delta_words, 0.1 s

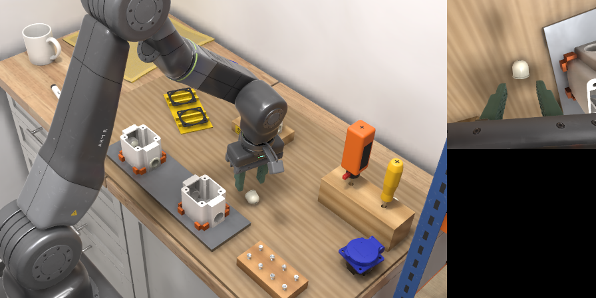R 66 927 928, -6 99 12, -89 0 -46, 42. Base. Camera 991, 1 67 74, 100 -1 0

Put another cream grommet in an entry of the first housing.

R down 13 B500500500
